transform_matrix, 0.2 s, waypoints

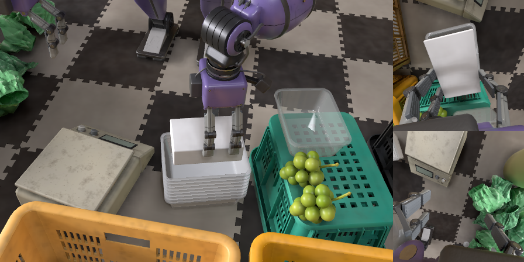R 479 -278 301, 0 0 -100, 0 -100 0, 128. L 588 173 222, 0 1 -100, -96 -28 0, 96. Camera 1205 207 871, -68 -9 -73, -16 99 4
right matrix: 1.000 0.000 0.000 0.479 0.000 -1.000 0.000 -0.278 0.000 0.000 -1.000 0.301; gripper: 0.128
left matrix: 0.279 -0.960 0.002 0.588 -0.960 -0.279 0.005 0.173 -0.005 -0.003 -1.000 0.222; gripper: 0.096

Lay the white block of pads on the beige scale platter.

right matrix: 1.000 0.000 0.000 0.479 0.000 -1.000 0.000 -0.279 0.000 0.000 -1.000 0.301
left matrix: 0.299 -0.954 0.001 0.589 -0.954 -0.299 0.005 0.164 -0.005 -0.003 -1.000 0.223; gripper: 0.094
